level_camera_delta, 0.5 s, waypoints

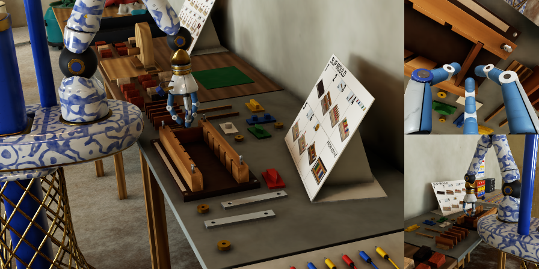R -96 690 1860, 0 100 -2, -25 2 97, 23, tips 0 -30 146, 14 6 146, -13 4 146. Base. Camera 1638, -2 37 93, 100 7 0

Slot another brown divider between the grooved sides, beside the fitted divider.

R459490609500500500502t500498501i499501501m500504501 B500500500
